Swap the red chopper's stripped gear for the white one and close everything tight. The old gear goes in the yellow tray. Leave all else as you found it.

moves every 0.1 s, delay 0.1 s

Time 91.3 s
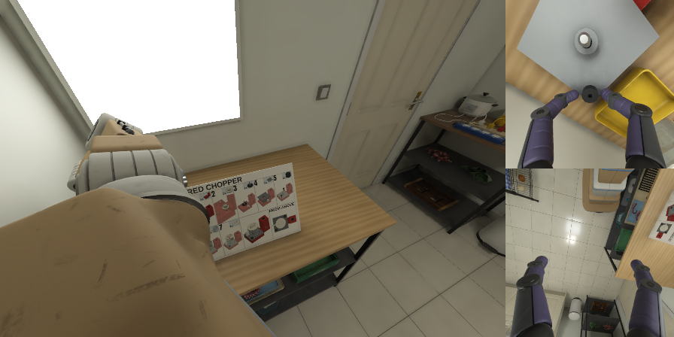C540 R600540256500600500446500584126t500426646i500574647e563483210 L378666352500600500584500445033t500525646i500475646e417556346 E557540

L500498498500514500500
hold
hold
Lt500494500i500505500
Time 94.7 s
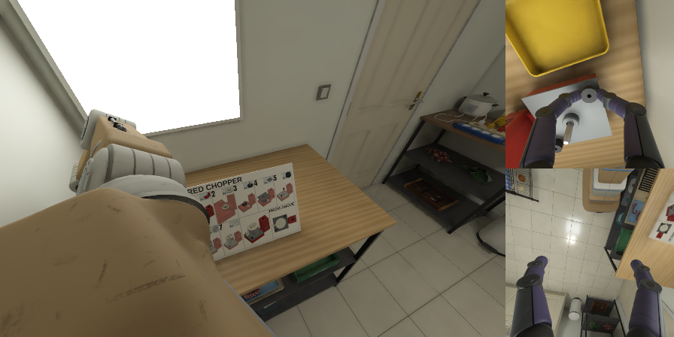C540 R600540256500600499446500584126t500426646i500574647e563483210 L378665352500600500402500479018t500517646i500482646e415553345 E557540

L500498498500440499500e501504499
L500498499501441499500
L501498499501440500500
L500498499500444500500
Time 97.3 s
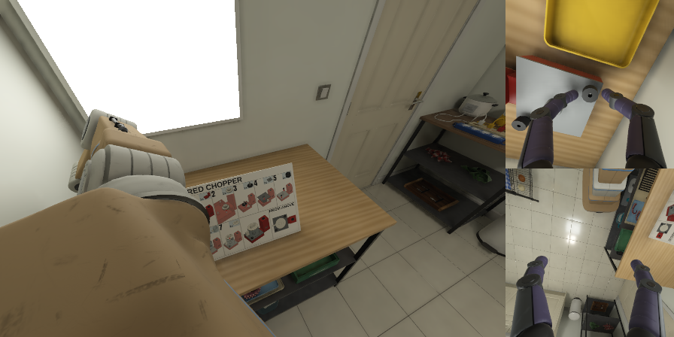C540 R600540256500600499446500584126t500426646i500574647e563483209 L378665352500600500418500443036t500527646i500474647e415553345 E557540

L500499498500561500500
L500499498500561500500
L500498499500561500500
L500498499501560500500
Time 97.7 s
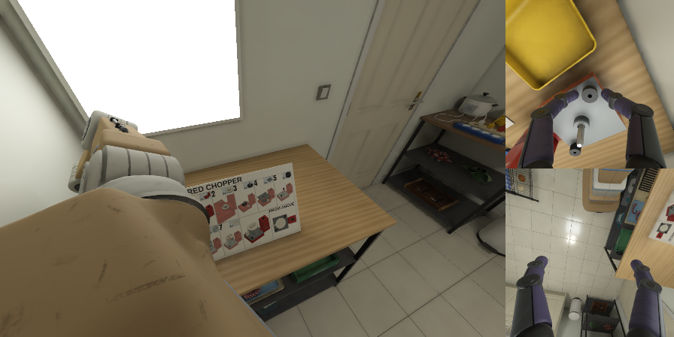C540 R600540256500600500446500584126t500426646i500574647e563483209 L378665352500600500404500529034t500526646i500475646e415554345 E557540

L500498499501560500500
L500499498500561500500
L500499498500562501500
L501499498501560500500
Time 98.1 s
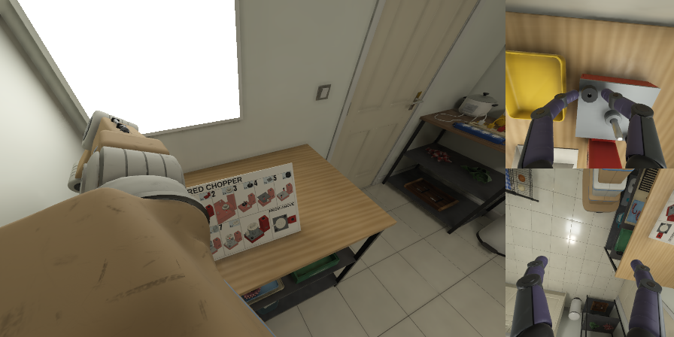C540 R600540256500600499446500584126t500426646i500574647e563483209 L378665352500600500461500592034t500526646i500475646e415554345 E557540

L500498498501561500500
L500498499500561500500
L499498499500561500500
L500499499500560500500
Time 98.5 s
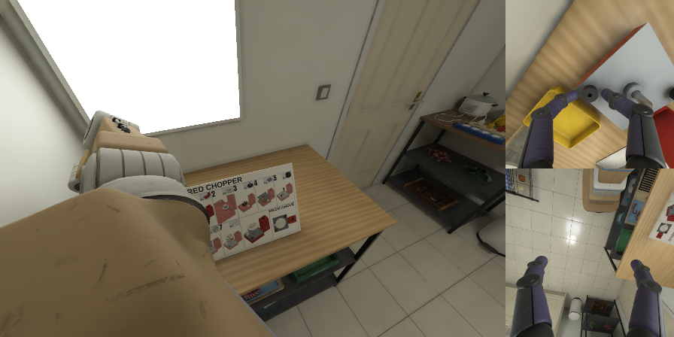C540 R600540256500600500446500584126t500426646i500574647e563483209 L378665352500600500547500588034t500526646i500475646e416554346 E557540

L500499498501561500500
L500499499501561500500
L500499498500561500500e504506501
L500498498500560500500
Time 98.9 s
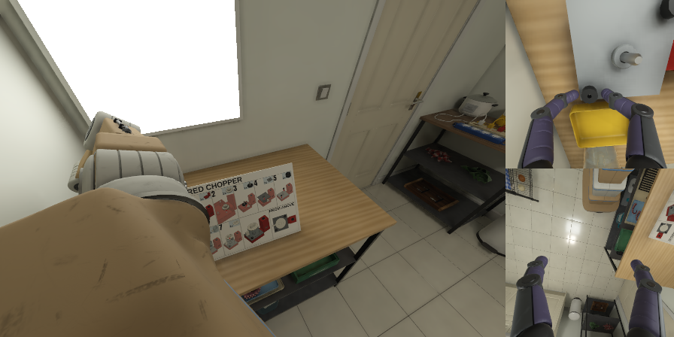C540 R600540256500600499446500584126t500426646i500574647e563483209 L378665352500600500598500519034t500526646i500475646e416555346 E557540

L501498499500560500500
L499498499500561500500
L500499499500556500500
L500499499501536500500
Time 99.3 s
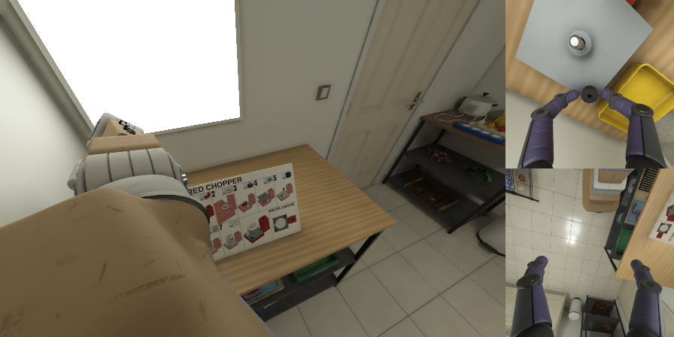C540 R600540256500600499446500584126t500426646i500574647e563483209 L378665352500600500577500437034t500526646i500475646e417556346 E557540

hold
L500498498500502500500
hold
hold
Lt500495500i500505500
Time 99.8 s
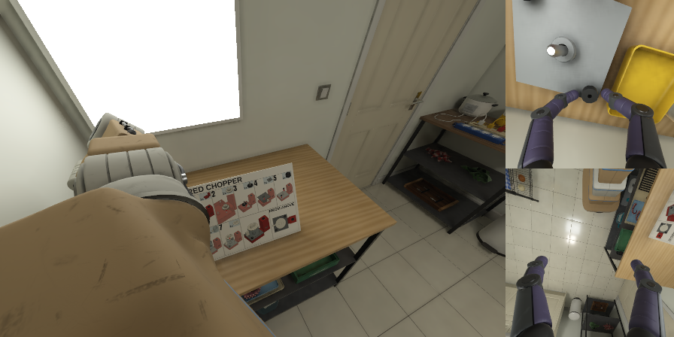C540 R600540256500600500446500584126t500426646i500574647e563483209 L378665352500600500562500421034t500526646i500475646e417556346 E557540

hold
Lt500495500i500505500
Lt500495500i500505500
Lt500496500i500505500
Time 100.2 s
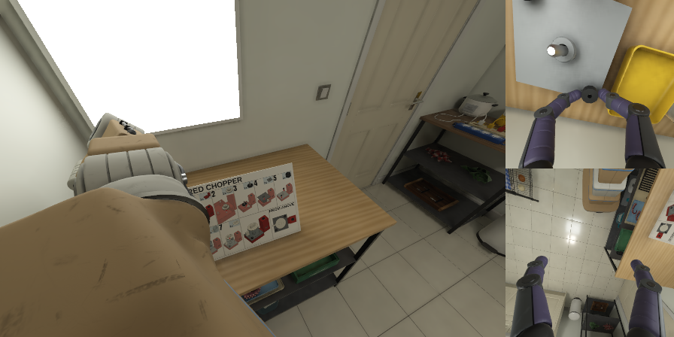C540 R600540256500600499446500584126t500426646i500574647e563483209 L378665352500600500562500422023t500520646i500480647e417556346 E557540

Lt500499499i500503499
Lt500494497i500510496
Lt500489496i500517493
L500498498500496500500t500487495i500519492
L501498498500476500500
L500498499500454500500
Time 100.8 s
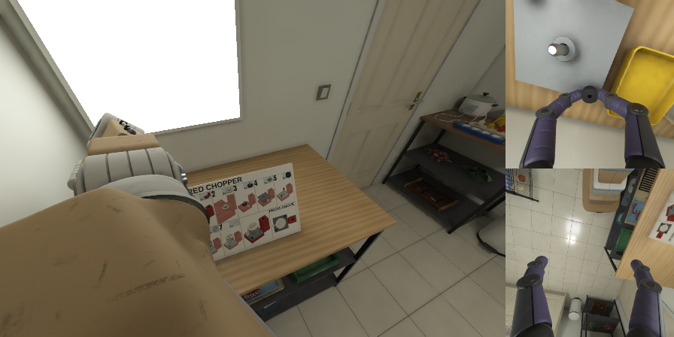C540 R600540256500600499446500584126t500426646i500574647e563483209 L378665352500600500567500425019t500518645i500482646e417556346 E557540

L500498499500443499500
L500498498500440500500
L500498498500441500500
L500497499500440500500
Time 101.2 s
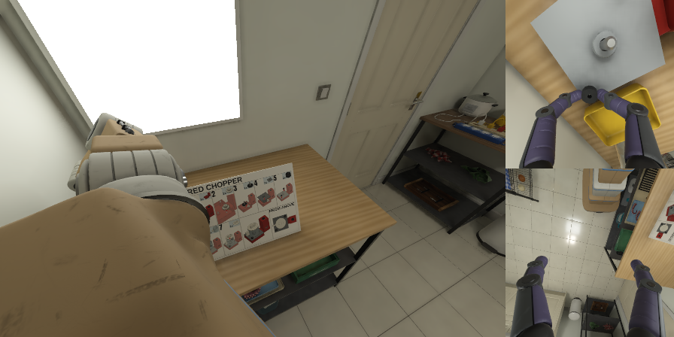C540 R600540256500600500446500584126t500426646i500574647e563483209 L378665352500600500600500499019t500518645i500482646e416556346 E557540

L500498499500442500500
L500498498500441500500
L501497498500441500500
L501498499500440500500
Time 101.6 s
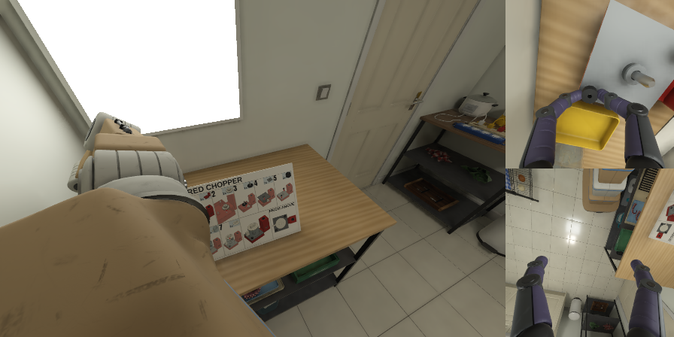C540 R600540256500600499446500584126t500426646i500574647e563483209 L378665352500600500566500575019t500518645i500482646e416555345 E557540

L500498499500440500500
L500497499500440500500
L500498499500441500500
L500498499500441500500
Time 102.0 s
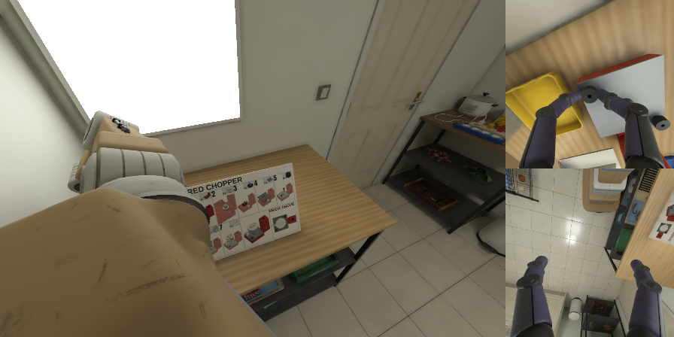C540 R600540256500600500446500584126t500426646i500574647e563483209 L378665352500600500486500599019t500518645i500482646e416554345 E557540

L500497499500441500500
L500497499500440500500
L500498499500439500500
L500498499500440500500
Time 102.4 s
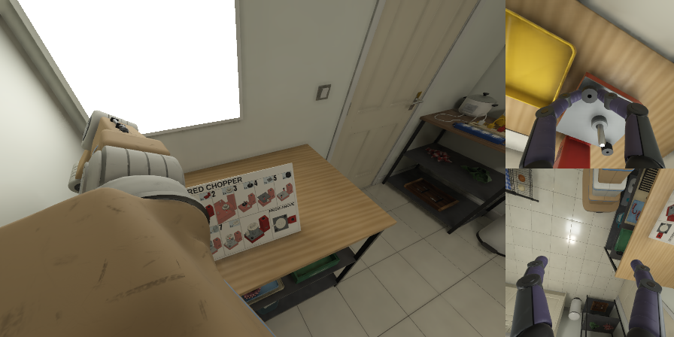C540 R600540256500600499446500584126t500426646i500574647e563483209 L378665352500600500415500553019t500518645i500482646e415554345 E557540

L500497499500441500500
L500497499500441500500
L500498499500440500500
L500498499500440500500
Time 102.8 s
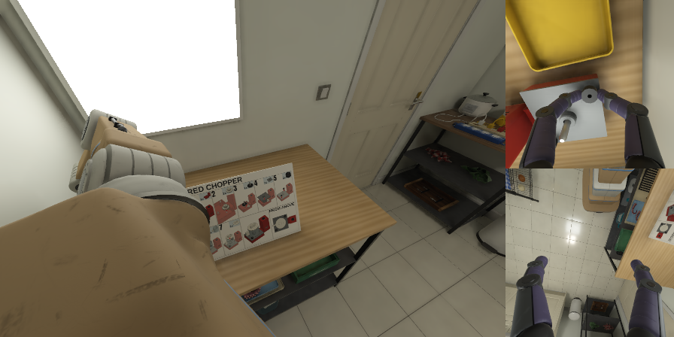C540 R600540256500600499446500584126t500426646i500574647e563483209 L378665352500600500405500469019t500518645i500482646e415553345 E557540

L500497499500441500500
L500497499500440500500
L500498499500440500500
L500498499500445500500
